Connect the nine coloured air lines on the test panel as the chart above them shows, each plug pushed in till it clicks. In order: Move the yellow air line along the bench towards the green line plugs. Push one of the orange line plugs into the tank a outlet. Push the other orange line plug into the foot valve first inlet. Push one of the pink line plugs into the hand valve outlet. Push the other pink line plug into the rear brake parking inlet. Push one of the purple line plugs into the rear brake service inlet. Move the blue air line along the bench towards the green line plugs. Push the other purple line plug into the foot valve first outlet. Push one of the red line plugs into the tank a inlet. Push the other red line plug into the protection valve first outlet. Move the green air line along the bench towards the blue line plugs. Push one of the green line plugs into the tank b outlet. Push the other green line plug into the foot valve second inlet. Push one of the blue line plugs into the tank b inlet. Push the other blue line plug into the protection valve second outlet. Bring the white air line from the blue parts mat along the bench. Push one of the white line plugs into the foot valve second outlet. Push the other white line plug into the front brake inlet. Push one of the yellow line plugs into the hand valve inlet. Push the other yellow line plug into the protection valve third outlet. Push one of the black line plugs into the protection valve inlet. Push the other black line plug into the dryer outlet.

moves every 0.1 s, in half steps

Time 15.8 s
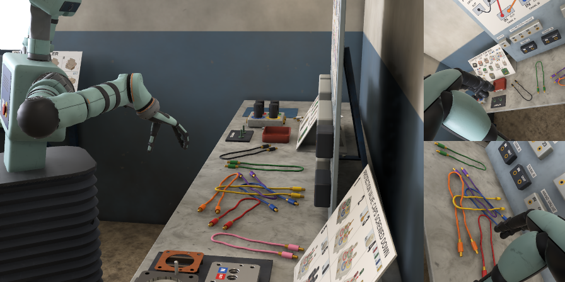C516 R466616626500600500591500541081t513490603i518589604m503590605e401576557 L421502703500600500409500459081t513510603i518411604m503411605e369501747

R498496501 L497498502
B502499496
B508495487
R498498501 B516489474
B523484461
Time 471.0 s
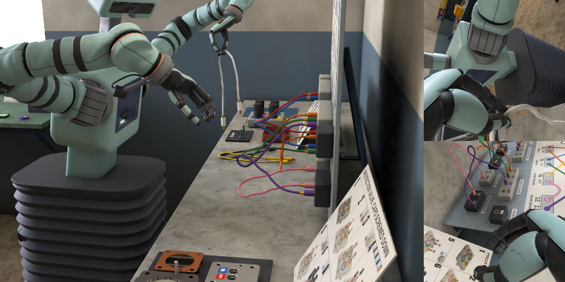C516 R492571526553578468552500585027t512519604i518559605m503559605e389547534 L506563719511594468595500532000t513469605i518456606m503460606e471549777

hold
hold
hold
hold
hold
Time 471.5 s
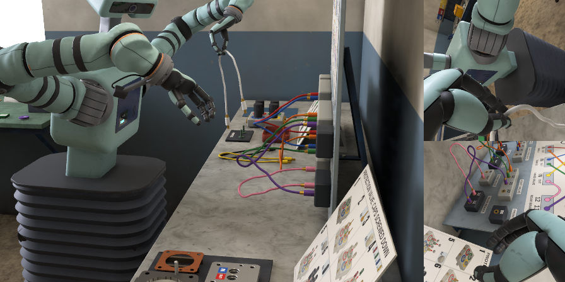C516 R492571526553578468552500585027t512519604i518559605m503559605e389547534 L506563719511594468595500532000t513469605i518456606m503460606e471549777

hold
hold
hold
hold
hold
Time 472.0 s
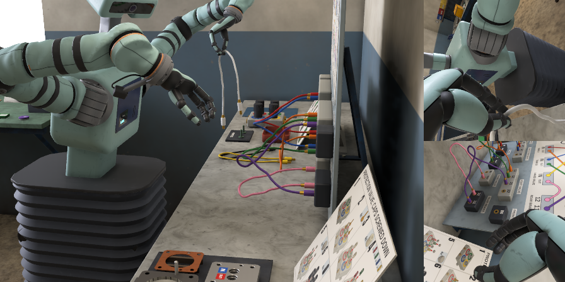C516 R492571526553578468552500585027t512519604i518559605m503559605e389547534 L506563719511594468595500532000t513469605i518456606m503460606e471549777

hold
hold
hold
hold
hold
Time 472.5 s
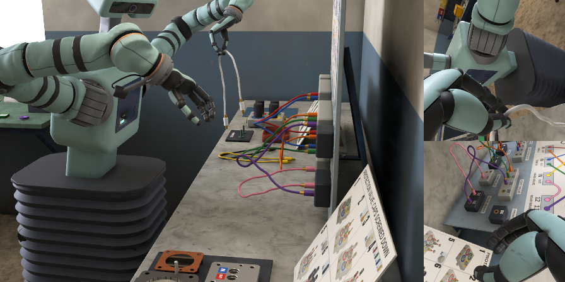C516 R492571526553578468552500585027t512519604i518559605m503559605e389547534 L506563719511594468595500532000t513469605i518456606m503460606e471549777

hold
hold
hold
hold
hold
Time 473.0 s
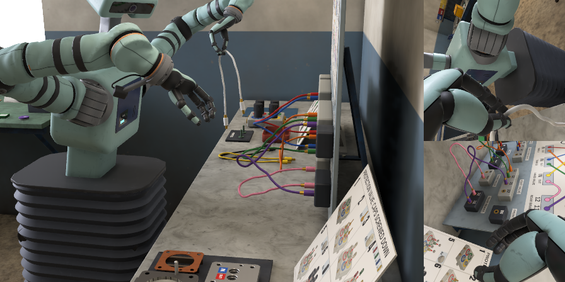C516 R492571526553578468552500585027t512519604i518559605m503559605e389547534 L506563719511594468595500532000t513469605i518456606m503460606e471549777

hold
hold
hold
hold
hold
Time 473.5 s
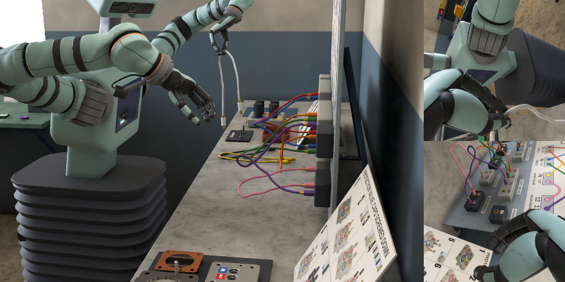C516 R492571526553578468552500585027t512519604i518559605m503559605e389547534 L506563719511594468595500532000t513469605i518456606m503460606e471549777

hold
hold
hold
hold
hold
